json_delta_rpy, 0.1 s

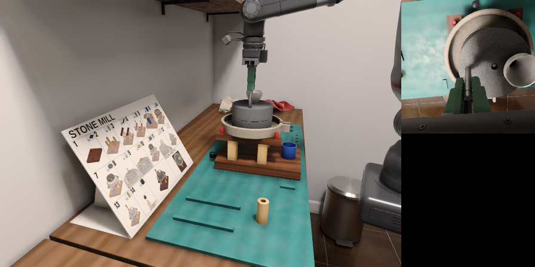R 531 69 1105, 1 -1 -100, 24 -97 1, 11. Camera 206 862 1258, 52 -78 -35, -84 -55 -2

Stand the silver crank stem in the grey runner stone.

{"arm": {"position": {"x": 0.8, "y": -0.5, "z": -5.5}, "grip": 0.00}}
